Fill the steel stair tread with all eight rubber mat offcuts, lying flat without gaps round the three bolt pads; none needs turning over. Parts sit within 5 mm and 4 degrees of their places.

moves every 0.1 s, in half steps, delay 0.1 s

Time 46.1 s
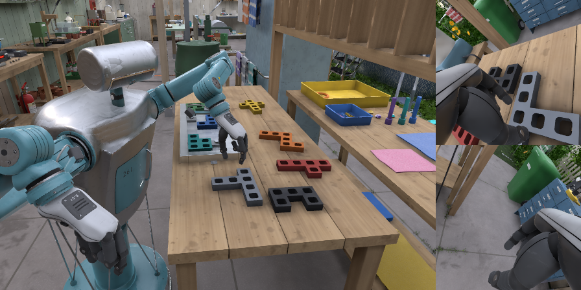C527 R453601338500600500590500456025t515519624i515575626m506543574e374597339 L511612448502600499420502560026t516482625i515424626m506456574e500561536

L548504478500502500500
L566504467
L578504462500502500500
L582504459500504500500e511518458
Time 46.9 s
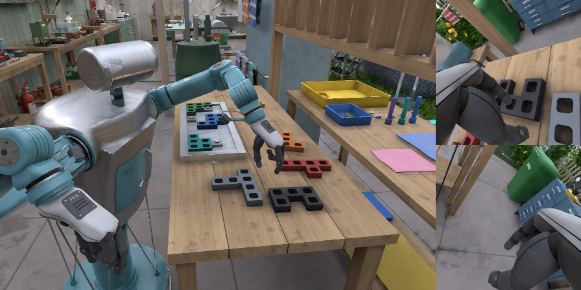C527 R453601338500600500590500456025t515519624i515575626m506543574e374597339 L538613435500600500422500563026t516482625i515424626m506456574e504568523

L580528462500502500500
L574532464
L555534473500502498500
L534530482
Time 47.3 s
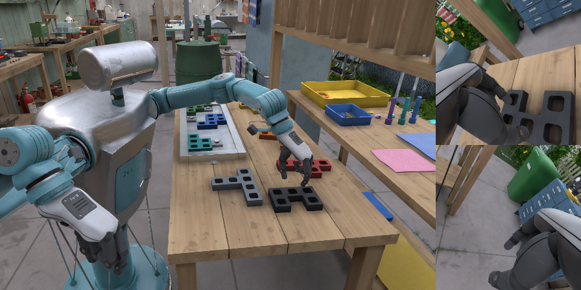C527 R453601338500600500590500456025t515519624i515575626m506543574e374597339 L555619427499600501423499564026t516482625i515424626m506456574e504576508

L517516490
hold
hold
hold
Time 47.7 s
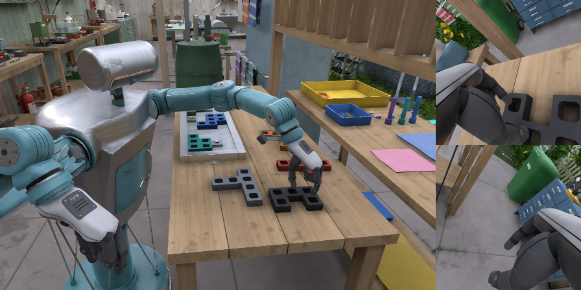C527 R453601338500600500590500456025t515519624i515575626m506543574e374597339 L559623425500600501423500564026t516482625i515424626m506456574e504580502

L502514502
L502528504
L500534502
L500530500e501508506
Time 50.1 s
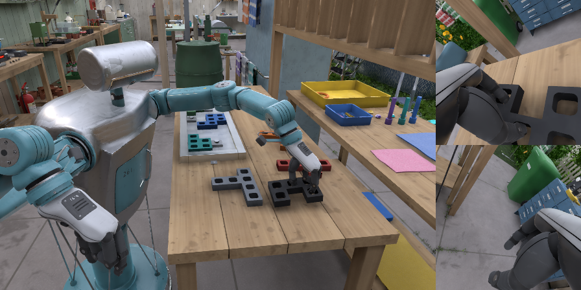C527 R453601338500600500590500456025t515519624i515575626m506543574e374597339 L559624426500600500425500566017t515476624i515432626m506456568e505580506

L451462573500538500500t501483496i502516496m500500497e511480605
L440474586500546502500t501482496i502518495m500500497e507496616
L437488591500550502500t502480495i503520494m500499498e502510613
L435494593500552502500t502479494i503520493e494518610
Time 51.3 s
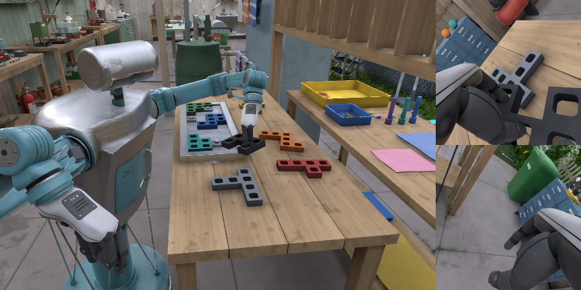C527 R453601338500600500590500456025t515519624i515575626m506543574e374597339 L522614479501600499516500599016t515476624i515433625m507455563e498586564

L437504591500552502500
L438512586500548502500
L450522571502540502500
L466526549502528502500
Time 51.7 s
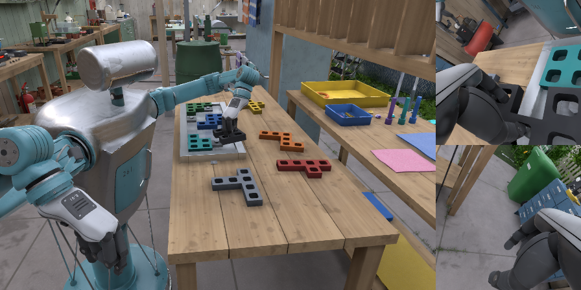C527 R453601338500600500590500456025t515519624i515575626m506543574e374597339 L508616498501600499550500586016t515476624i515433625m507455563e490588576

L479522527502516502500
L491512511
hold
hold
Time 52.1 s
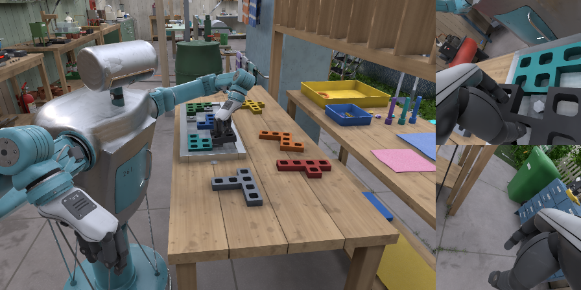C527 R453601338500600500590500456025t515519624i515575626m506543574e374597339 L503620505500600500562500579016t515476624i515433625m507455563e486591580

hold
L502500498507500507500
L504502498516498512500
L503504496518498514500
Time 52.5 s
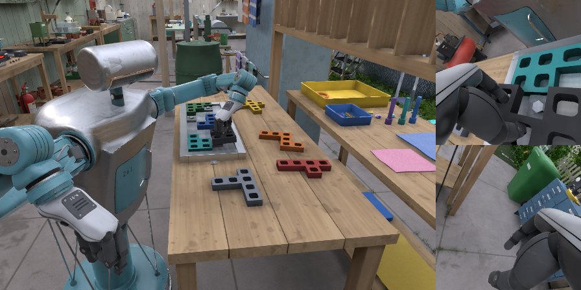C527 R453601338500600500590500456025t515519624i515575626m506543574e374597339 L503620505496600505561499579016t515476624i515433625m507455563e488591577

L501504496516498512500
L500504498511500509500
L500506500504500503500
L500508500
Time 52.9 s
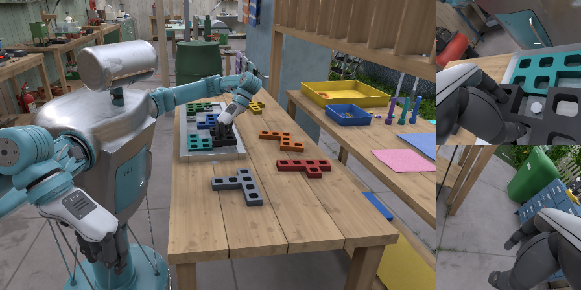C527 R453601338500600500590500456025t515519624i515575626m506543574e374597339 L503621505489599513561496579016t515476624i515433625m507455563e491591574

L500510500
L500510500
L500512500
L500514500
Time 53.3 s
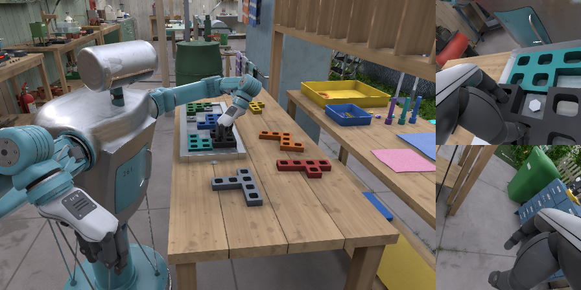C527 R453601338500600500590500456025t515519624i515575626m506543574e374597339 L503624505489599513561496579016t515476624i515433625m507455563e491591574

L500516500
L500516500
L500516500
hold
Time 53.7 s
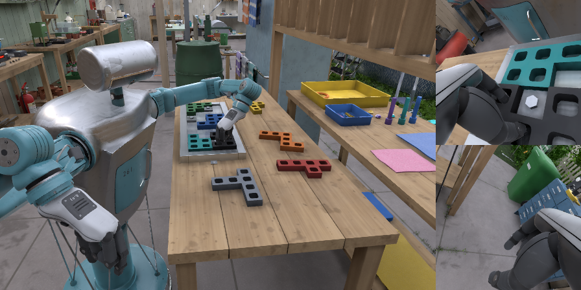C527 R453601338500600500590500456025t515519624i515575626m506543574e374597339 L503627505489599513561496579016t515476624i515433625m507455563e491593575

L500502500
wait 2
L500500500t501489498i502510498
Lt500501500i500501500
Li500499500
Lt500501500i500499500
Lt500502500i500498500
Lt500503500i500498500
Lt500505500i500494500m500501504
Li500493500m500502507
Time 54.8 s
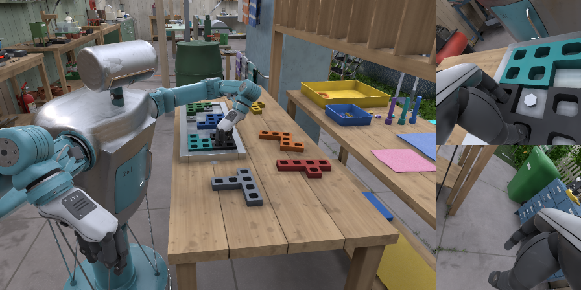C527 R453601338500600500590500456025t515519624i515575626m506543574e374597339 L503628505489599513561496579022t515480625i515430625m507455563e491593575

Lt500502500i500494500m500502507
Li500496500m500500506
L500490500t500499500i500497500m500499504
L500472500m500499503e502484498
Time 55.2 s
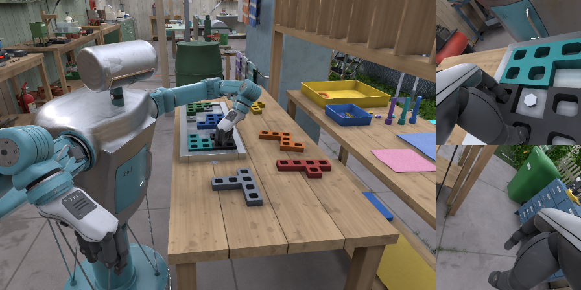C527 R453601338500600500590500456025t515519624i515575626m506543574e374597339 L503628505489599513561496579027t515482625i515424625m507457572e491593575

L504454501500498500500i500501500e502478498
L510442503500494498500e501474496
L528448511499484496500i500503500
L551466520499470494500
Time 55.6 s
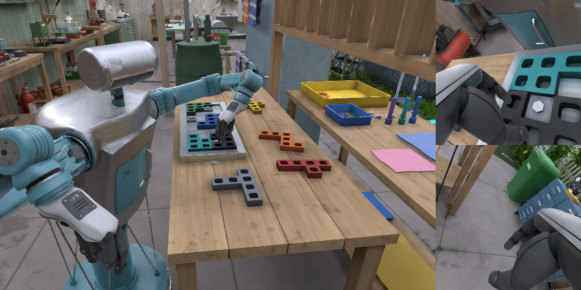C527 R453601338500600500590500456025t515519624i515575626m506543574e374597339 L505618505490599512558496581027t515481625i515423625m506456574e491589574

L572484529499458492500
L583494534499450492500
L587500535499448490500
L589502535499448490500
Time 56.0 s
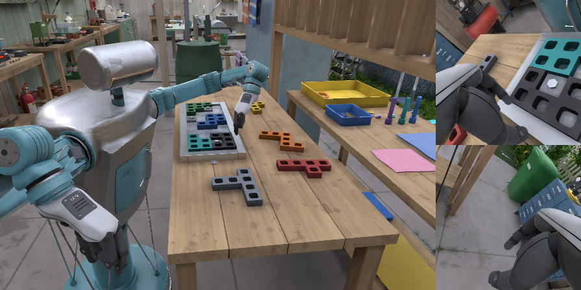C527 R453601338500600500590500456025t515519624i515575626m506543574e374597339 L521614511492599508530494595026t515481625i515425625m506456574e489588577

L589500535499446490500
L589500537499446490500
L589504537499446492500e496494502
L589510535497446492500
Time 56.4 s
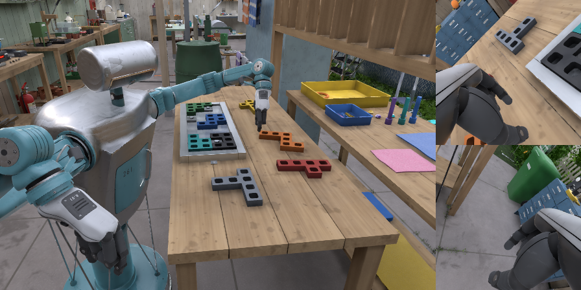C527 R453601338500600500590500456025t515519624i515575626m506543574e374597339 L540614519495600505490495599026t515481625i515425625m506456574e488588578

L587518533497448492500
L583530532497450492500
L570534525497460494500
L549534518498472496500
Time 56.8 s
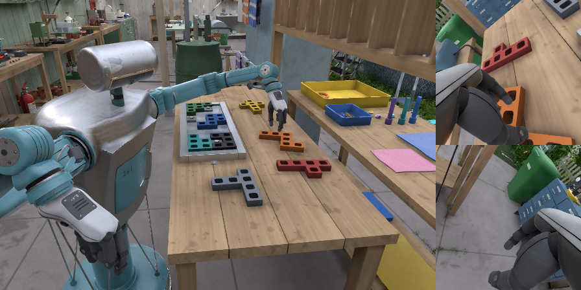C527 R453601338500600500590500456025t515519624i515575626m506543574e374597339 L558619526498600501454498589026t515481625i515425625m506456574e488588578

L528526511499484496500
hold
L502502500500498498500
hold
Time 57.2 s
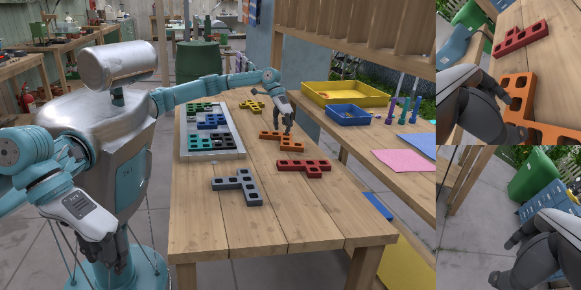C527 R453601338500600500590500456025t515519624i515575626m506543574e374597339 L563623528500600500446500584026t515481625i515425625m506456574e489590577

hold
L500514500
L500528500
L500534500
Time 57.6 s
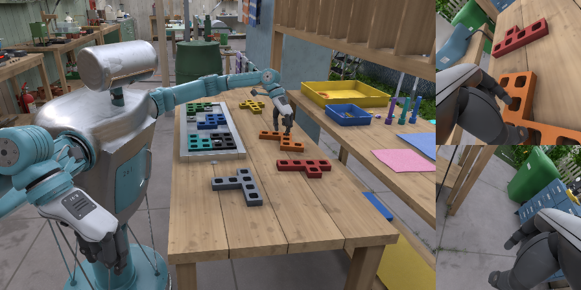C527 R453601338500600500590500456025t515519624i515575626m506543574e374597339 L563625528500600500445500584026t515481625i515425625m506456574e489591577

L500532500
L500526500
L498522500
L500512500
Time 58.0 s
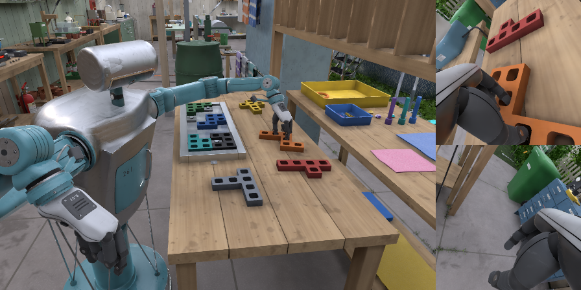C527 R453601338500600500590500456025t515519624i515575626m506543574e374597339 L563632528500600500445500584026t515481625i515425625m506456574e488593578

hold
L500500500
hold
Lt500497500i500503500
Lt500495500i500505500
Lt500495500i500505500
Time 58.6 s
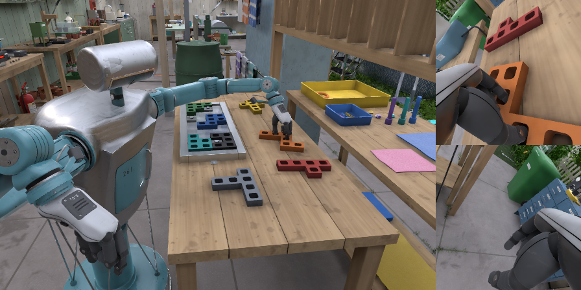C527 R453601338500600500590500456025t515519624i515575626m506543574e374597339 L563632528500600500445500584024t515480625i515426625m507456574e488593578

Lt500495500i500505500
Lt501500500i500505500
Lt500498500i500501500
Lt501490498i501508498m500500499
Lt501482496i502515496m500500497
L500496500t501487497i501511497
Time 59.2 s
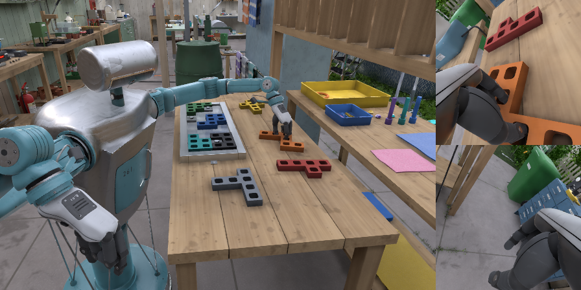C527 R453601338500600500590500456025t515519624i515575626m506543574e374597339 L563632528500600500445500584018t515476625i515431625m507456573e488593578

L500480498t500491498i501508498m500500497
L500460498m500500497e502480498
L492444501500504500500t501490498i502510498m500500497
L480436504500510500500t501488497i501512497m500500497
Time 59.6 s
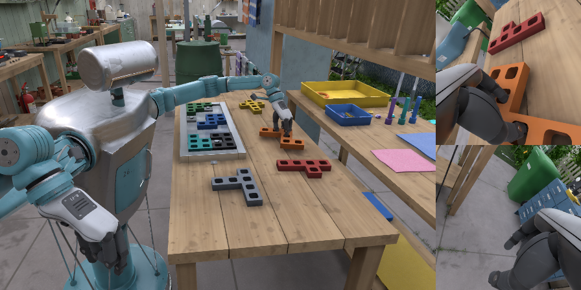C527 R453601338500600500590500456025t515519624i515575626m506543574e374597339 L563627528500600500446500584017t515475624i515431625m507456569e488592578

L457440507500524500500t502486496i502514496m500500497
L433452510500538500500t502484496i502516496m500500497
L417468514498548500500t502483495i503518494m500500497
L407482516498552500500t502481495i503520494
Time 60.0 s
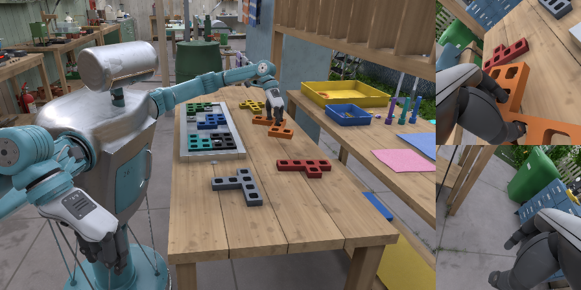C527 R453601338500600500590500456025t515519624i515575626m506543574e374597339 L552616530500600500464500593016t515475624i516431625m507456565e485589580

L403492516500554502500m500499498
L403498514500554502500i502519494
L403500514500556502500
L401500516500556502500
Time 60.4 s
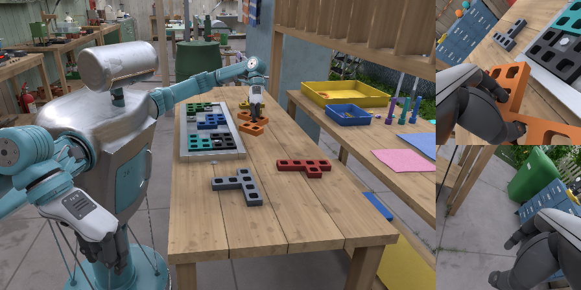C527 R453601338500600500590500456025t515519624i515575626m506543574e374597339 L532615533500600500503500600016t515475624i516432625m507455563e478590587

L403498516500554502500
L403500516500554502500
L407508514498552502500
L415518513498548502500
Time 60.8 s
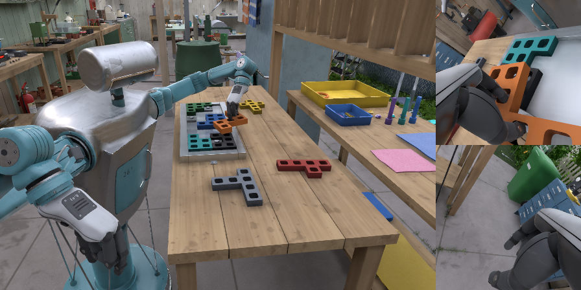C527 R453601338500600500590500456025t515519624i515575626m506543574e374597339 L511615536501600500541499591016t515475624i516432625m507455563e471591592

L437524510500536502500
L459526507500524502500
L480518503500512502500
hold
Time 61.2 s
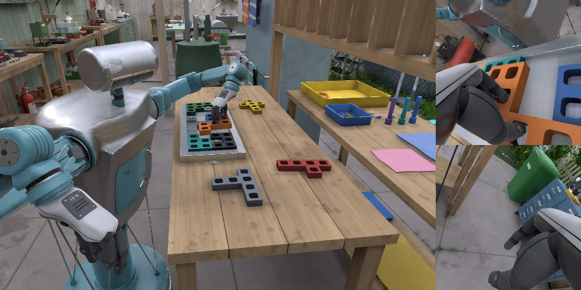C527 R453601338500600500590500456025t515519624i515575626m506543574e374597339 L499620538500600500561500579016t515475624i516432625m507455563e464592595

L498500500
hold
L500500500
L502506500501498506500
L502512502503496510500
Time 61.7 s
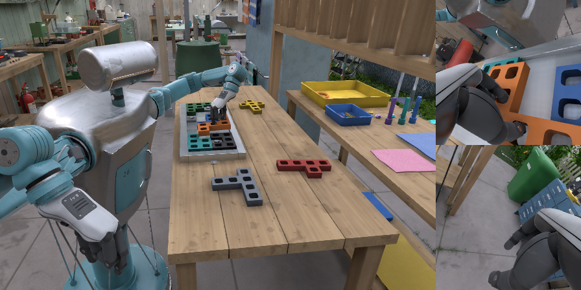C527 R453601338500600500590500456025t515519624i515575626m506543574e374597339 L499620538500600500562500579016t515475624i516432625m507455563e464592595

L502514502503498508500
L502510500
L500510500
L500512500
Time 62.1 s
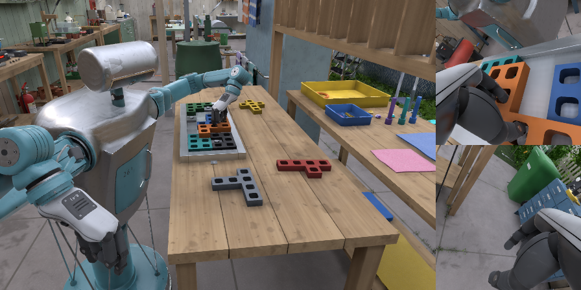C527 R453601338500600500590500456025t515519624i515575626m506543574e374597339 L499623539495600502561502580016t515475624i516432625m507455563e465593595

L500514500
L500514500
L500514500
L500514500
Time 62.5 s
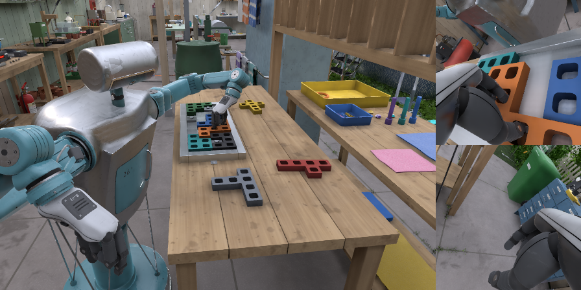C527 R453601338500600500590500456025t515519624i515575626m506543574e374597339 L499626539495600502561502579016t515475624i516432625m507455563e464593595

L500510500
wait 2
L500500500t502485496i502514496
Lt501495499i501505499
Lt500501500i500499500
Lt500501500i500499500
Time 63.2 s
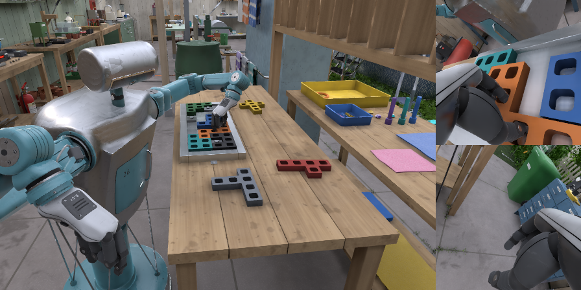C527 R453601338500600500590500456025t515519624i515575626m506543574e374597339 L499628539495600502561502579018t515476624i516430625m507455563e464594595

Lt500502500i500499500
Lt500502500i500498500
Lt500504500i500496500
Lt500504500i500496500
Lt500504500i500498500m500501502
Lt500502500m500501506
L500498500m500502507
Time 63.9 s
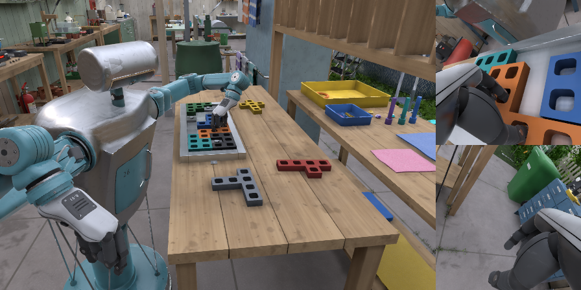C527 R453601338500600500590500456025t515519624i515575626m506543574e374597339 L499628539495600502561502579025t515481624i516426625m507455563e464594595

L500480500i499499500m500501507
L500460500m500500505
L500450500i500499500
L500450500m500499502
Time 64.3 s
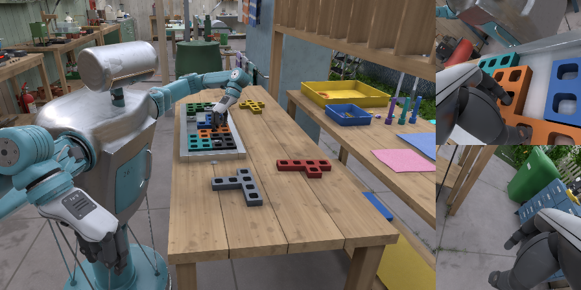C527 R453601338500600500590500456025t515519624i515575626m506543574e374597339 L499624539495600502561502579025t515482624i515425625m507457572e465593595

L500450498
L500454500
L500472500
hold
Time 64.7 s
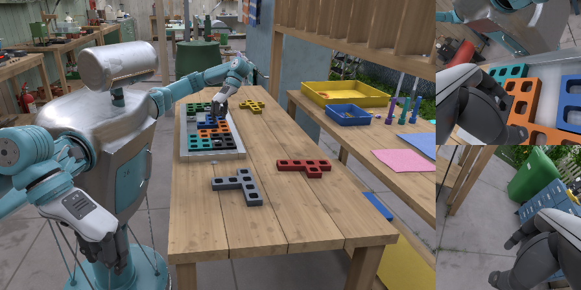C527 R453601338500600500590500456025t515519624i515575626m506543574e374597339 L499613539495600502561502580026t515482624i515425625m507456574e467592593

hold
L500500500
L502500500500498500500t500503500i500497500
L507500493500492500500t500509500i500491500
L518500484500484500500t501514500i500486500
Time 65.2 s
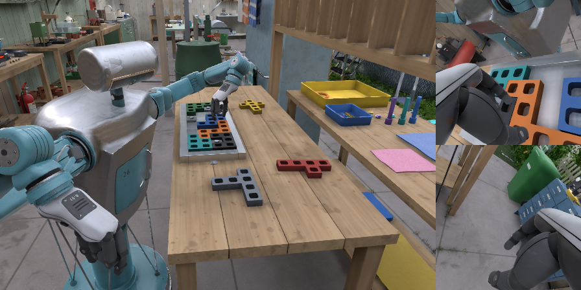C527 R453601338500600500590500456025t515519624i515575626m506543574e374597339 L500612538495600501559502581031t515485624i515421625m507456574e468592593

L534502467502468500500t501512500i500488500
L547502454502456498500t500508500
L554502445502448498500
L559502442502444498500
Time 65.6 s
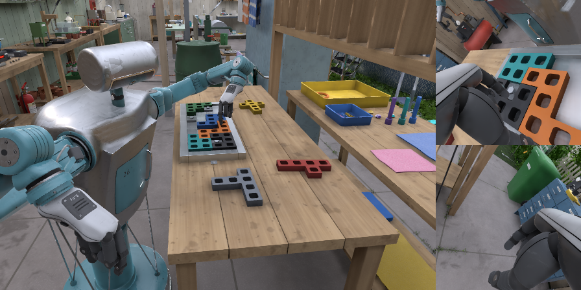C527 R453601338500600500590500456025t515519624i515575626m506543574e374597339 L507612531495600502538500593049t515497624i515410625m507456574e471592591

L561502440502442498500
L561502440501442496500
L559502440499442496500e524492483
L559502440499442496500e528488478
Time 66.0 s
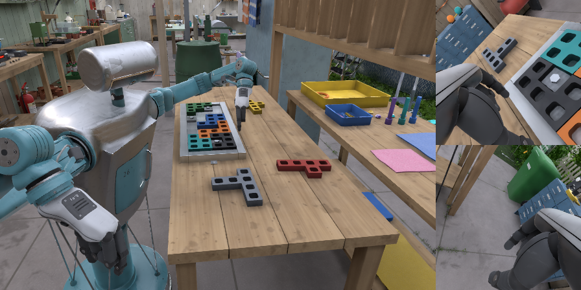C527 R453601338500600500590500456025t515519624i515575626m506543574e374597339 L520613518496600502496498600050t515498624i515409625m507456574e477592588

L561502440501442496500e535490471
L561502440502442498500e538492467
L561504440500442498500e538486463
L561502440499442496500e541486457
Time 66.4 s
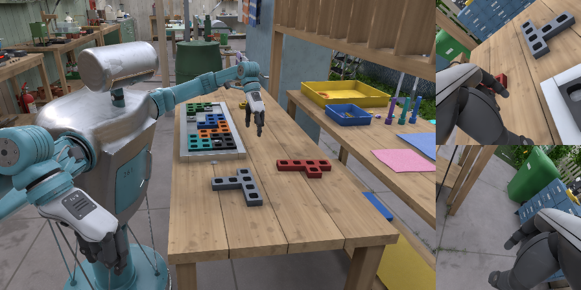C527 R453601338500600500590500456025t515519624i515575626m506543574e374597339 L533613505496600501455497589050t515498624i515409625m507456574e484589582

L559502440501442496500
L561504440502442498500
L561502440499442496500
L561504442499442496500
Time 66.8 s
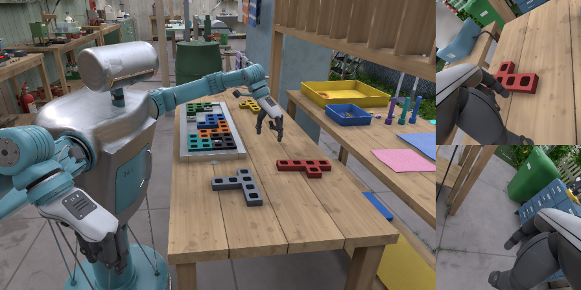C527 R453601338500600500590500456025t515519624i515575626m506543574e374597339 L546614493497600500422498563050t515498624i515409625m507456574e494586570

L561510442502442498500
L561518440502442498500
L557526442501444496500e533490409
L552532449501448496500e525494412
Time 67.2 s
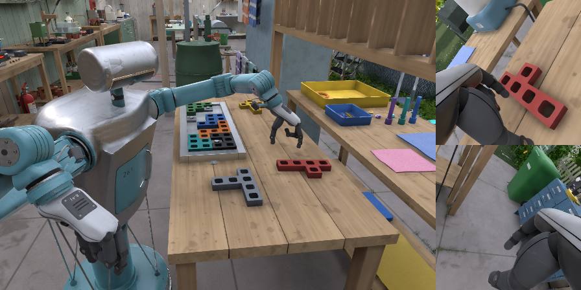C527 R453601338500600500590500456025t515519624i515575626m506543574e374597339 L559617480498600500403498526050t515498624i515409625m507456574e503584553

L540532463500460498500
L525530477500476498500
L513520490500488498500
L503508496
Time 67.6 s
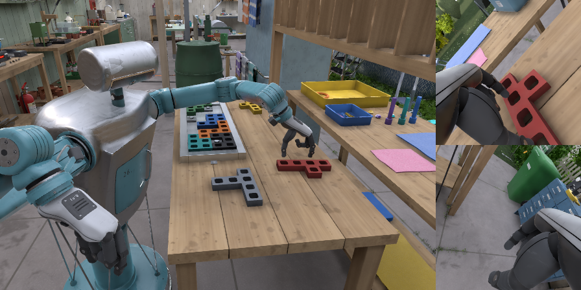C527 R453601338500600500590500456025t515519624i515575626m506543574e374597339 L567623473499600500400499501050t515498624i515409625m507456574e507584538

hold
hold
L502514502
L504528501
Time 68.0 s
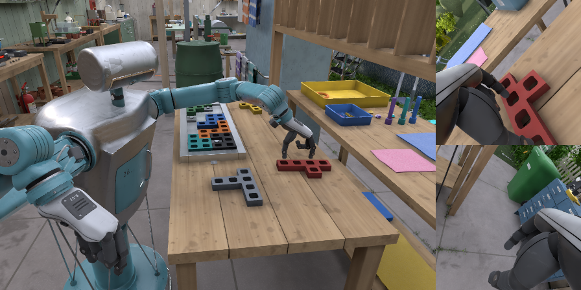C527 R453601338500600500590500456025t515519624i515575626m506543574e374597339 L567623473500600499400500500050t515498624i515409625m507456574e507585537

L502534500502500500500
L500532500
L500526500
L500520500
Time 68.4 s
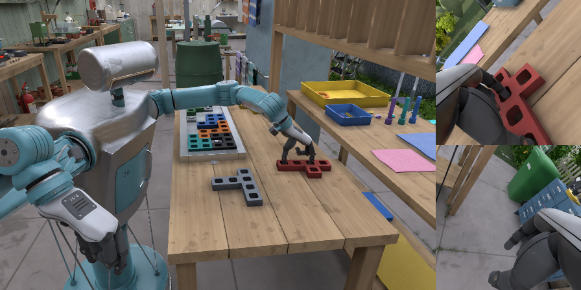C527 R453601338500600500590500456025t515519624i515575626m506543574e374597339 L567630473500600500400500500050t515498624i515409625m507456574e508588537

L498512500
hold
L500500500
hold
Lt500497500i500503500
Lt500495500i500505500
